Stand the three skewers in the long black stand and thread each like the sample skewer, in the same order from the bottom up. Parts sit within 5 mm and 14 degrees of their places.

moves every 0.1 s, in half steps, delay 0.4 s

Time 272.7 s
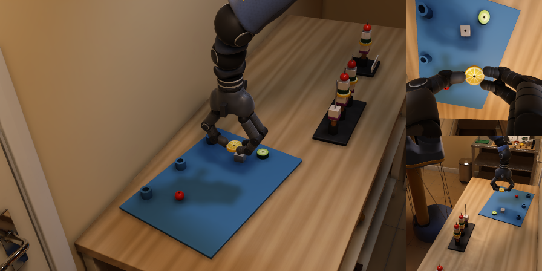C536 R507696504500600499589500454030t500472658i515525659m485524659e586534468

R592466558e536488494
R592466558e533490493
R593466560
R593466560
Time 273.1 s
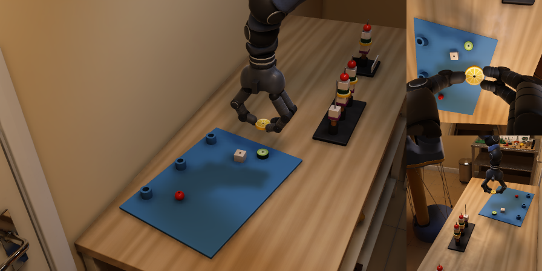C536 R526689517500600500589500454030t500472658i515525659m485524659e598529465

R593466560
R592468558
R588470557
R585476553
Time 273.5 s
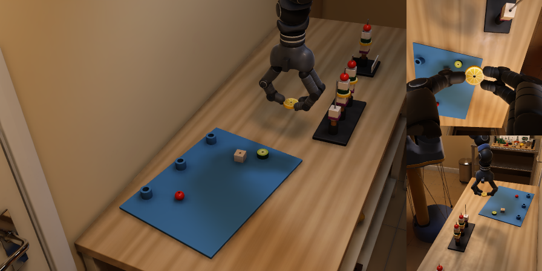C536 R545683530500600500589500454030t500472658i515525659m485524659e607525462

R575488545
R561498538
R538510523
R519514510
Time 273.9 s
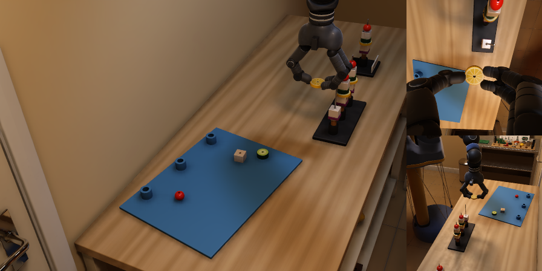C536 R562677541500600500589500454030t500472658i515525659m485524659e615523460

R506510501
hold
hold
hold
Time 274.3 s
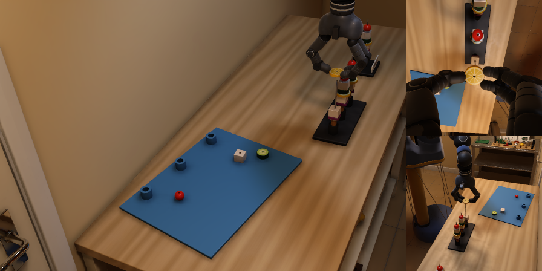C536 R577676551500600500589500454030t500472658i515525659m485524659e618524462

R499500496
R499504496
R499506494
R499506494
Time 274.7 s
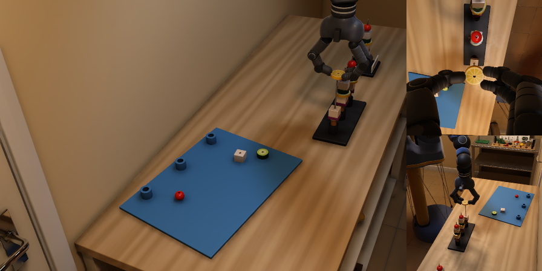C536 R578678552500600500589500454030t500472658i515525659m485524659e618525462

R499506494
R501506496
R501506496
R501506496
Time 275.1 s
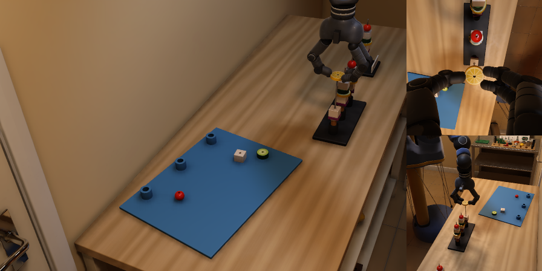C536 R578679551500600500589500454030t500472658i515525659m485524659e618526463

R502512498
R502518500
R502530502
R502544500
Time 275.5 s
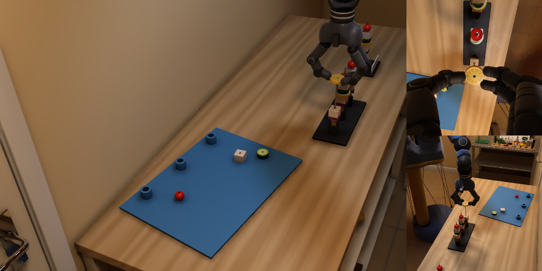C536 R577681551500600500589500454030t500472658i515525659m485524659e618526463

R502560498
R500566498
R500556498
R500538498
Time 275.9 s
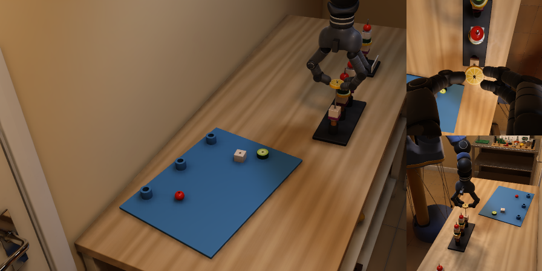C536 R577686551500600500589500454030t500472658i515525659m485524659e617529466

R501518496
hold
hold
R502496500
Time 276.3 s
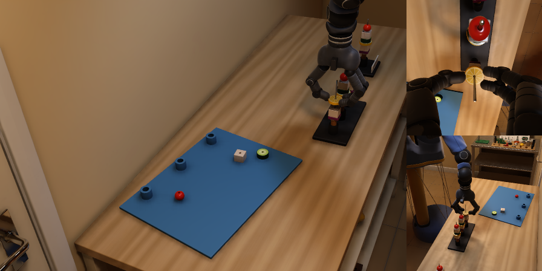C536 R577699551500600500589499454030t500472658i515525659m485524659e616536472

Rt500503499m500497499
R502500500t500501500i500499500m500499500
R502500498t500499500i500501500m500501500
Rt500498500i500502500m500502500
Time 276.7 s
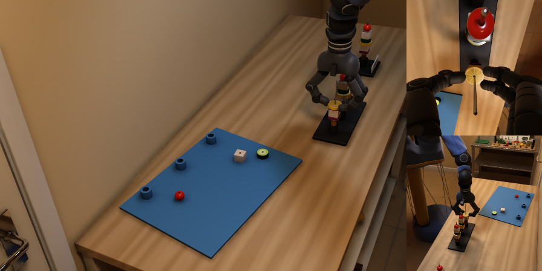C536 R577702551500600500589500454030t500472658i515525659m485524659e616538473

Rt500496500i500504500m500504500
Rt500495500i500505500m500506500
Rt500494500i500507500m500509500
hold
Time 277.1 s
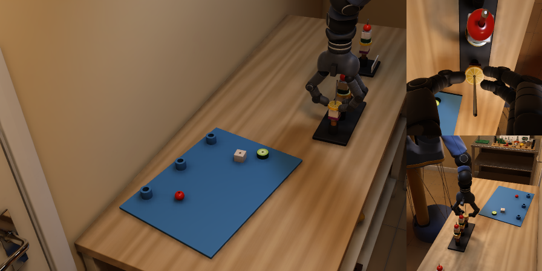C536 R577702551500600500589500454031t500471658i515526660m485524660e616538473

R502494498t500501500i500500501m500501500
R502478498t500500502i500497500m500497500
R502458498t500506500i500492498m500492498
R502426498t500503500i500499500m500499500
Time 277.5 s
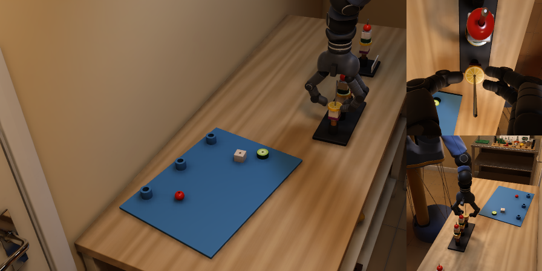C536 R577702551500600500589500454041t500467658i515531660m485530660e616538473

R499404496t500502500
R486398493t500499500
R466412485
R439460474
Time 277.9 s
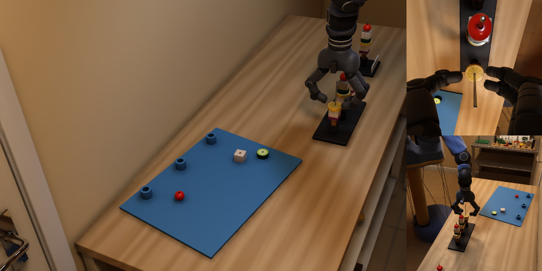C536 R577698551500600500589500454041t500466659i515530660m485530659e617535471

R417510465
R406544461
R410554462
R414556461500500502500
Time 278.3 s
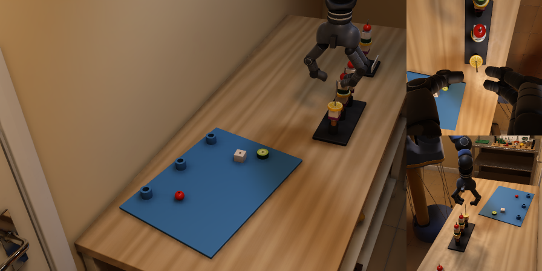C536 R574679550500600501589500454040t500468659i515530660m485530660e617525462

R414556459
R414554459
R416554463
R423552467
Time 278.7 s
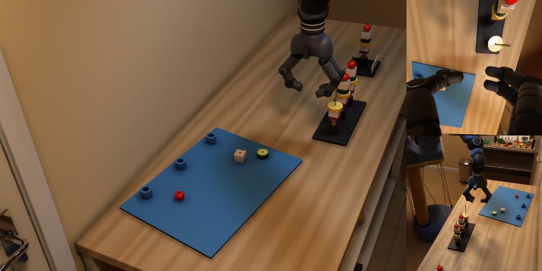C536 R556685543501600500589499454040t500468659i515530660m485530660e609528466

R436550471
R452544477
R468538482
R484530491
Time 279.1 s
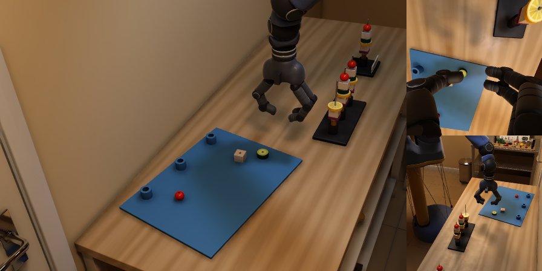C536 R537698535500600500589500454040t500468659i515530660m485530660e599537472

R494524493
R499512496
R502504498
hold
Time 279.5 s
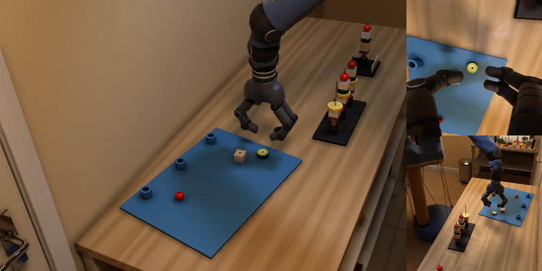C536 R526707530500600500588500453040t500468659i515530660m485530660e592545477

hold
R502514498
R500534498
R500548498
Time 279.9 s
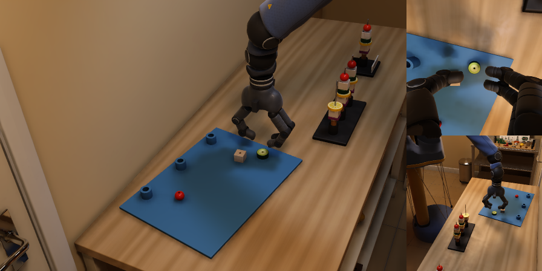C536 R524712530500600500589500454040t500468659i515530660m485530660e591547479

R500546498500500502500
R502536498
R502520498
R503508497
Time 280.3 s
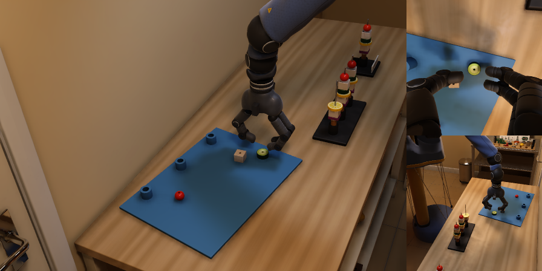C536 R524716529500600500589500454040t500468659i515530660m485530660e591550480

R502500498
hold
hold
Rt500506500i500496500m500496501
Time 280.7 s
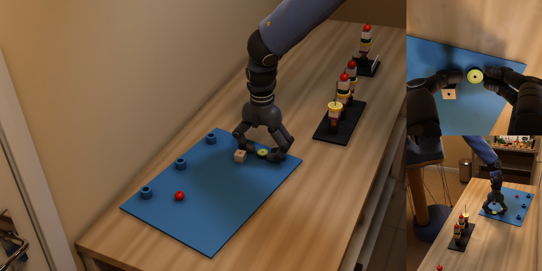C536 R524725529499600500589501454040t500468659i515530660m485530660e590556483

Ri500495500
Ri500495500m500495500
Rt500503500i500495500m500495500
Rt500502500i500495500m500495500
Rt500502500i500495500m500495500
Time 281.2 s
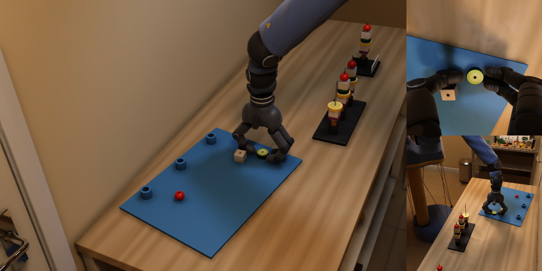C536 R524725529499600500589501454039t500469659i515530660m485530660e589556484

Rt500497500i500501500m500495500
Ri500501500m500495500
Rt500501499i500498499m500500499
Rt500504499i500496499m500499499
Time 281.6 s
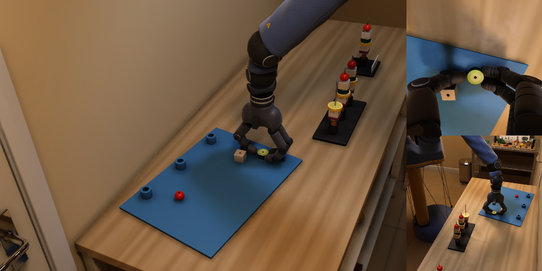C536 R524725529499600500589501454028t500474659i515524660m485524660e589556484

hold
hold
R502492498
R502488498
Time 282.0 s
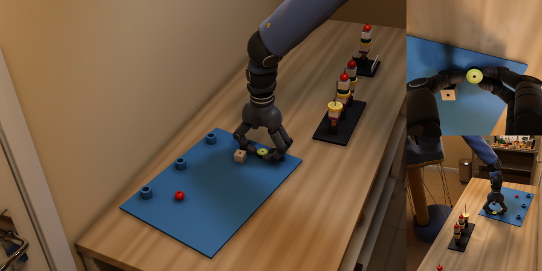C536 R524725529499600500589501454028t500472659i515524660m485519660e589556484

R502480498
R503474497
R504466499
R504456499
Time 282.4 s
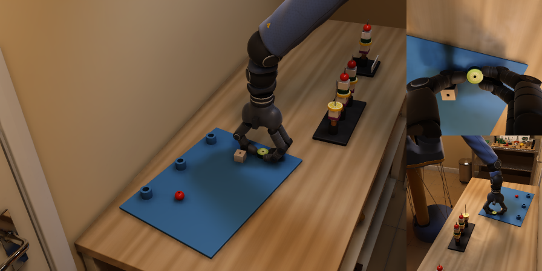C536 R524725529499600500589501454025t500474658i515523660m485520660e590556484

R511444502
R522434506
R548428516
R571426526
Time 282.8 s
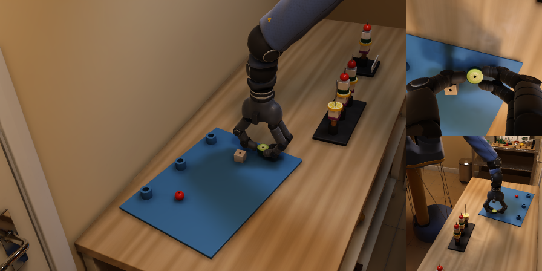C536 R524721529499600500589501454025t500474658i515523660m485520660e591553482

R582428532
R583428533
R583428533500500498500
R585428533
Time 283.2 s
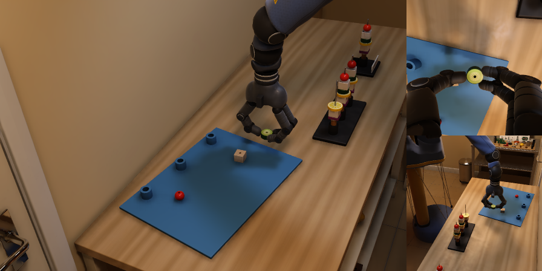C536 R529708531499600500589501454025t500474658i515523660m485520660e596544477

R584428531
R584428531
R585434533
R583444533
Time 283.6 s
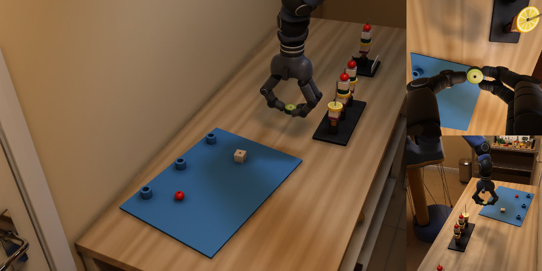C536 R546693539499600500589501454025t500474658i515523660m485520660e606533470

R576468531
R567490525
R542508516500500498500
R520514506
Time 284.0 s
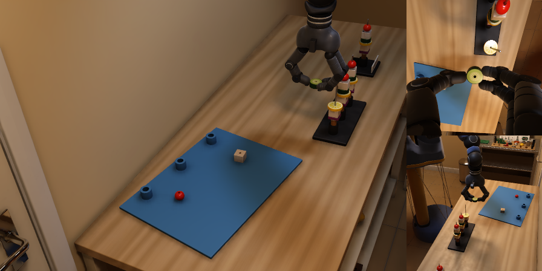C536 R561680545499600500589501454025t500474658i515523660m485520660e614525462

R506510499
hold
hold
hold
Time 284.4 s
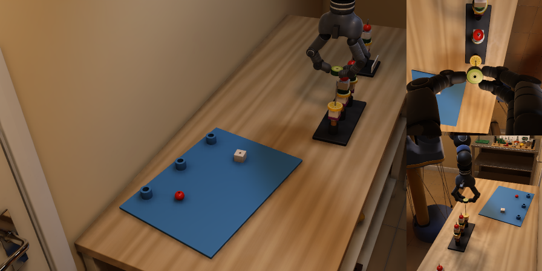C536 R577676551499600500589501454025t500474658i515523660m485520660e619524461

R499502496
R497508495
R497510495
R499508494
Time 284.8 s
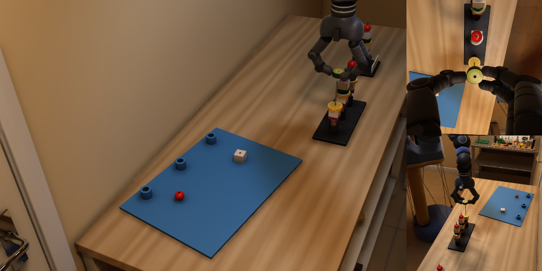C536 R578677552500600500589500454025t500474658i515523660m485520660e618525462

R499506494
R501504494
R501506494
R499508494
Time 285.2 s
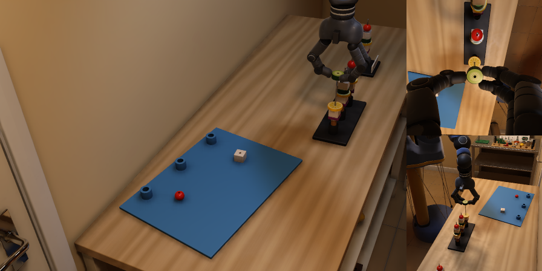C536 R577679551500600500589500454025t500474658i515523660m485520660e618526463

R500512498
R502516502
R504526501
R502538500
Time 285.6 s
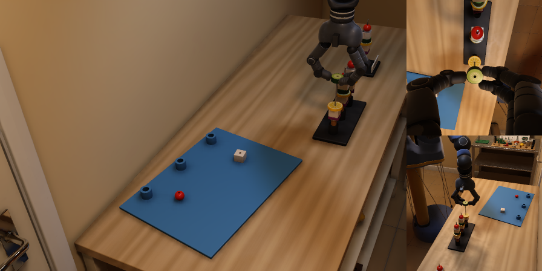C536 R577681550500600500589500454025t500474658i515523660m485520660e618526463

R502552498
R502560498
R502552500
R500536498
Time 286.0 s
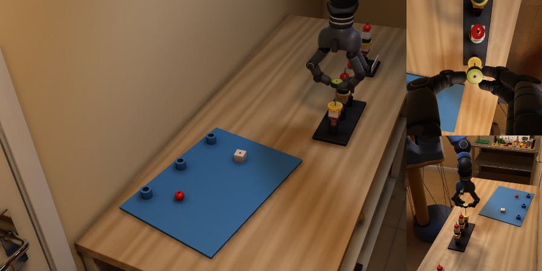C536 R577685551500600500589500454025t500474658i515523660m485520660e618529465

R500514498
R501502496
hold
hold
